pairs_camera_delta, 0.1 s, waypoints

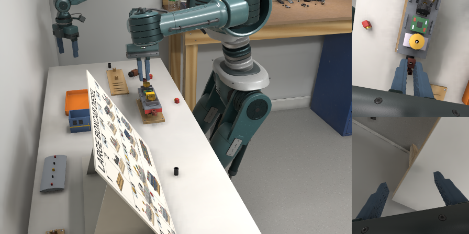R -466 -281 1655, -1 87 50, 83 28 -48, 78. L -112 -142 1360, 6 96 26, -97 11 -21, 12. Base. Camera 1485, 0 -87 -49

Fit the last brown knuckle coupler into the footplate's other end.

R: position x=+0 y=+0 z=+0 | L: position x=+0 y=+9 z=+5 rotation rx=+0.0 ry=+0.0 rz=-0.1 grip=-12 | base forward=+0 left=+0 turn_left=+0.0
